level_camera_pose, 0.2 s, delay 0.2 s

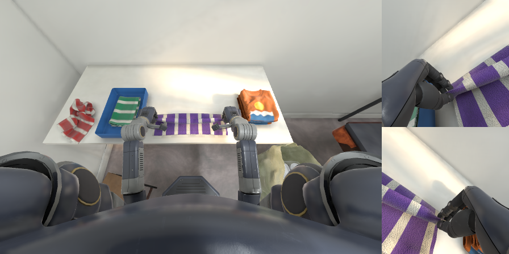R 185 597 372, 0 96 27, 0 -27 96, 1, tips 15 36 125, 22 51 126, 4 52 127, -13 47 122, -28 49 109. L -197 597 370, 0 96 27, 0 27 -96, 1, tips 15 -37 125, 22 -53 126, 5 -52 128, -13 -47 122, -28 -49 110. Base. Head 0 62. Camera 666, 0 88 47, 100 0 0
R546649343500596527500473596001t500500500i500500500m500500500r500500500l500500500 L451649342500596527500527404001t500500500i500500500m500500500r500500500l500500500 B500500500 E500500

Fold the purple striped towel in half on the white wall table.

R546655335499594534500466594000t502520493i499490497m500493497l500501500 L451655334500594533500533406000t502481494i498511496m500509495
